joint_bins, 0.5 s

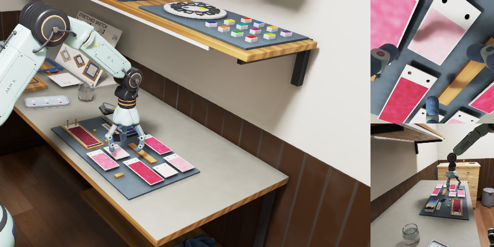R joints -10 24 100 -2 49 4, 477 85 66, -1 0 -100, 99 12 -1, 86, tips 0 -51 146, 44 26 147, -44 26 147. Torso joints 274. Base. Camera -144 -1111 833, 53 72 -44, 83 -54 10

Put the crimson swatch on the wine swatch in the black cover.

157 139 121 135 123 93 155 128 128 128 128 128 128 128 128 128 128 128 128 128
